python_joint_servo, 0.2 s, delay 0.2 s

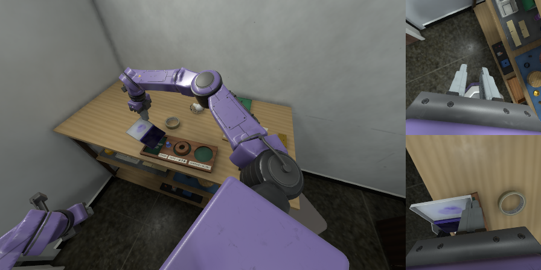R joints 102 31 62 53 86 90 -25, 666 -293 139, 6 2 -100, 27 -96 -1, 1. L joints 101 46 65 122 44 73 51, 484 119 91, 40 -9 -91, -23 -97 0, 28. Torso joints 722. Base. Head -51 50. Camera 99 -59 653, 40 -49 -77, -78 -63 0
right.servo_j([1.784, 0.537, 1.073, 0.925, 1.498, 1.567, -0.436])
right.gripper.move(0.001)
left.servo_j([1.771, 0.802, 1.132, 2.131, 0.762, 1.270, 0.885])
left.gripper.move(0.028)
torso.move(0.722)
base.move(0.000, 0.000, 0.000)
head.move(-0.888, 0.881)

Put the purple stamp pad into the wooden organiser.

right.servo_j([1.730, 0.515, 1.097, 0.893, 1.515, 1.505, -0.535])
right.gripper.move(0.000)
left.servo_j([1.772, 0.803, 1.132, 2.132, 0.761, 1.269, 0.885])
